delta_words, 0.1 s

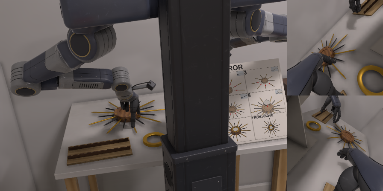R 209 585 1321, 0 99 -15, -99 -2 -11, 96, tips 15 -21 118, 21 114 119, 4 115 120, -13 116 116, -29 113 96. L -88 591 1135, 0 100 0, -9 0 -100, 96, tips 15 12 123, 24 -101 126, 6 -106 125, -10 -40 66, -21 -39 60. Base. Camera 1479, -4 40 91, 100 9 0

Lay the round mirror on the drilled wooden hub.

R right 55 down 7 near 10 tipnear 2 ccw 7 tipright 1t500500500m500500501r500501500l500500500 L right 34 down 3 near 19 cw 2t500500500i500496499m500500500r500500499l500500500 B500500500
